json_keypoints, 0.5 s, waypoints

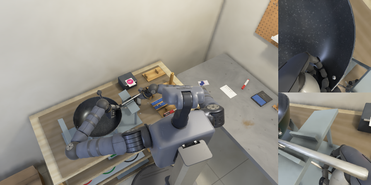R 483 87 93, -48 50 -72, 87 36 -33, 0, tips 18 42 105, 19 56 107, 7 45 63, -11 43 56, -22 42 51. L 461 205 166, 18 -83 -52, -13 -55 83, 0, tips 18 -36 106, 20 -54 108, 7 -45 62, -10 -42 56, -22 -41 51. Base. Camera -417 386 1478, 58 -22 -78, -33 -94 2
{"right": {"points": [540.7, 26.9, 179.7, 474.6, 82.9, 96.1, 492.1, 90.2, 89.6], "thumb": [17.8, 41.6, 105.1], "index": [18.7, 55.6, 107.0], "middle": [6.9, 44.9, 62.9], "ring": [-10.5, 43.2, 56.3], "little": [-22.1, 42.0, 51.2]}, "left": {"points": [439.4, 304.9, 228.9, 460.1, 199.7, 174.3, 462.7, 210.6, 157.8], "thumb": [18.1, -35.5, 106.4], "index": [20.5, -54.4, 108.3], "middle": [6.8, -45.2, 62.5], "ring": [-10.4, -42.4, 55.9], "little": [-21.9, -41.4, 51.0]}, "base": [0.0, 0.0, 0.000]}

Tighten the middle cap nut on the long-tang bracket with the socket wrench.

{"right": {"points": [540.3, 27.3, 179.9, 474.3, 83.2, 96.2, 491.7, 90.5, 89.6], "thumb": [22.6, 63.7, 90.1], "index": [27.7, 25.7, 75.1], "ring": [-9.9, 42.5, 55.8], "little": [-21.7, 42.1, 51.2]}, "left": {"points": [438.8, 305.8, 229.4, 459.2, 198.7, 177.5, 462.6, 213.4, 155.4], "thumb": [18.3, -30.6, 106.0], "index": [20.8, -60.0, 108.2], "middle": [6.8, -45.2, 62.4], "ring": [-10.6, -42.5, 55.8], "little": [-21.4, -41.3, 51.2]}, "base": [0.0, -0.1, 0.000]}
